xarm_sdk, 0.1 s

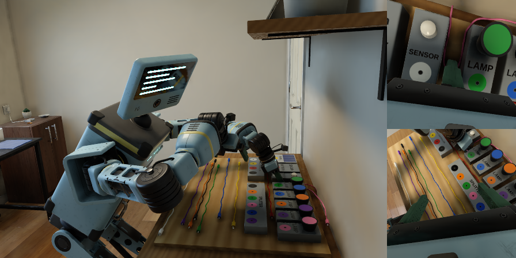R 491 -41 237, 23 63 -74, 94 -34 0, 110. L 694 187 31, 48 0 -88, 0 -100 0, 0. Base. Camera 587 -1156 631, -19 95 -25, 98 19 -6
right.set_servo_cartesian([490.6, -41.3, 236.6, 179.9, -41.9, 70.2])
right.set_gripper_position(850)
left.set_servo_cartesian([694.1, 186.7, 31.4, 179.9, -28.5, 0.3])
left.set_gripper_position(0)
base.move(0.0, 0.0, 0.0)

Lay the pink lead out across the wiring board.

right.set_servo_cartesian([490.6, -41.3, 236.7, 179.9, -41.9, 70.2])
left.set_servo_cartesian([697.1, 185.8, 32.4, 179.8, -28.3, 0.3])
base.move(0.1, 0.0, 0.0)
